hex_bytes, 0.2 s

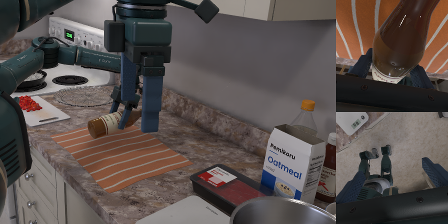R -30 168 461, 0 100 0, 32 0 -95, 110. L -150 489 1157, -29 93 -23, 60 -1 -80, 65. Base. Camera 1499, 2 35 94, 100 -7 0

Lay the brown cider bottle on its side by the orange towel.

80080080080080080000081B7FF8457FA7D38017F4800800800
